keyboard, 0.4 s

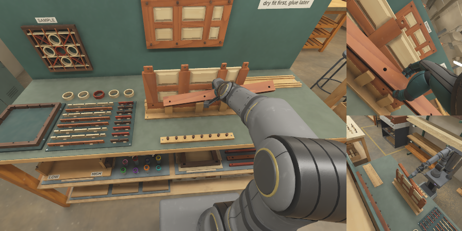R 187 444 528, 16 91 38, -9 -37 93, 39, tips 13 13 105, 20 64 105, 6 65 105. Base. Head -5 48. Camera 1493, 0 74 67, 100 0 0

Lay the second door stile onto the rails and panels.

> a32 r61 w13 i23 q3 j4 x15
